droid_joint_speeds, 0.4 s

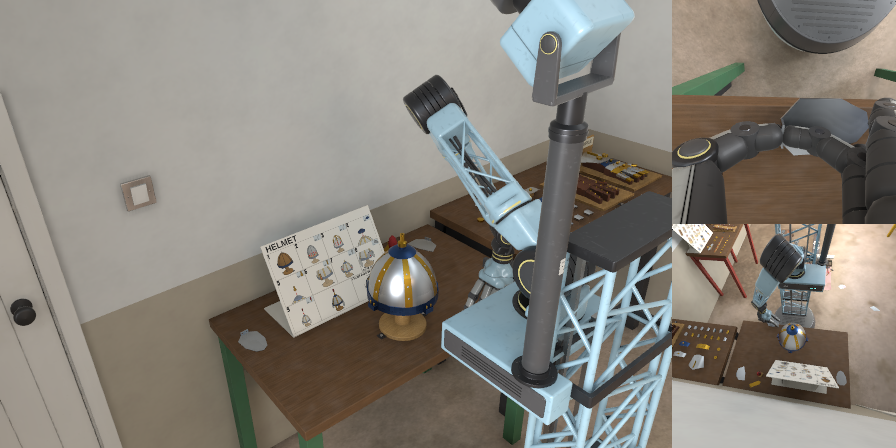R joints -2 52 -40 142 97 34 147, 370 -203 44, 0 6 -100, 1 100 6, 0, tips 0 -13 158, 30 102 174, 0 8 159, -30 95 176. Torso joints 539. Base. Camera -583 1009 1200, 73 -48 -49, -58 -81 -6

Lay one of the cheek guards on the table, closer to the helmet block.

[0.05, 0.17, 0.09, -0.05, 0.25, 0.04, -0.19, 1.00, 0.000, 0.000, 0.000, 0.000, 0.000, 0.000, 0.000, 0.000, 0.000, 0.000, 0.000, 0.000, 0.001, 0.000, 0.000, 0.000]
